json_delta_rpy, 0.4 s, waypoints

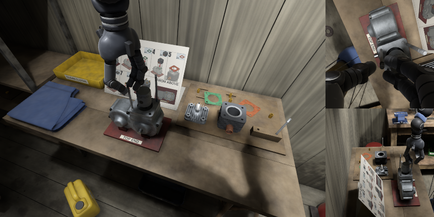R 495 205 283, 0 0 -100, 86 -51 0, 12, tips 0 -18 177, 15 17 178, -15 16 178. Base. Camera 133 15 606, 66 15 -74, 21 -98 0

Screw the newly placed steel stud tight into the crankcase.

{"arm": {"position": {"x": 5.9, "y": -1.8, "z": 0.5}, "rotation": {"roll": 0.3, "pitch": -0.2, "yaw": 47.6}, "grip": 0.00, "thumb": {"thumb_x": 0.0, "thumb_y": 8.9, "thumb_z": 0.0}, "index": {"index_x": 0.0, "index_y": -4.2, "index_z": 0.2}, "middle": {"middle_x": 0.0, "middle_y": -9.0, "middle_z": 0.6}}, "base": {"forward": 0.0, "left": 0.2, "turn_left": 0.0}}
